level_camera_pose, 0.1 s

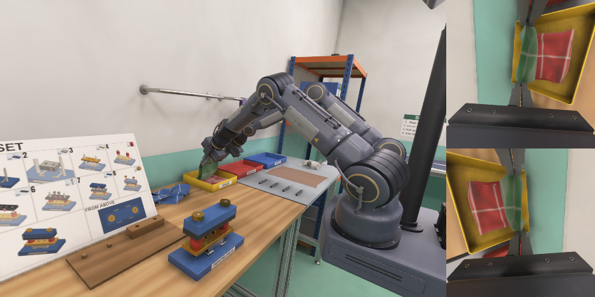R 13 289 1140, -54 78 30, -63 -62 47, 3. L -65 289 1038, -43 79 44, 63 61 -47, 2. Base. Camera 406, 2 20 98, 100 -9 0
R503572535446578530437438547003 L484572510457579544563561453002 B500500500

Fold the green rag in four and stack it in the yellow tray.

R503572535446578531437438547001 L484572510457579544563561453001
